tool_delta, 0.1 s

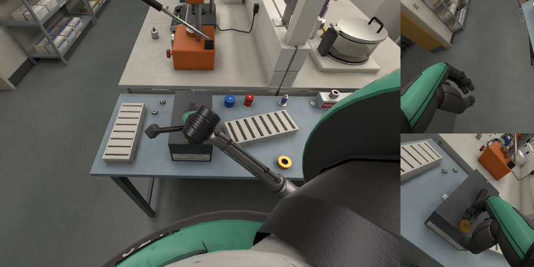R -29 496 333, -1 100 -1, -14 1 99, 30, tips 13 24 123, 22 72 125, 6 67 123, -10 42 57, -22 41 53. L -550 352 39, -2 100 0, 48 1 -88, 9, tips 14 -35 124, 23 -59 126, 6 -59 125, -10 -41 66, -21 -40 59. Base. Head -29 54. Camera 630, 0 81 58, 100 0 0

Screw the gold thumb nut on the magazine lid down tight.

R501501500500500461512t502496501i502508500m500509502r500499504l501498503 L500500500500500500499m501500500r500500500l500500500 B500500500
